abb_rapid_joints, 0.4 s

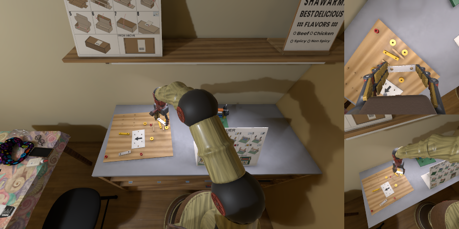R joints -37 29 27 74 1 48 63, 571 408 146, 2 3 -100, -45 -89 -3, 83. Torso joints 268. Base. Camera 52 215 931, 60 13 -79, 22 -98 0
MoveAbsJ [-36.6,29.3,27.2,73.7,1.1,47.8,62.9], vmax, fine, tool0;
g_MoveTo 83.3;
Set_torso [267.7];
Set_base [0.0,0.0,0.0];

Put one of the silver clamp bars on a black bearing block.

MoveAbsJ [-27.4,27.3,27.2,75.2,1.2,47.9,64.1], vmax, fine, tool0;
g_MoveTo 73.6;
Set_base [0.2,0.1,0.0];
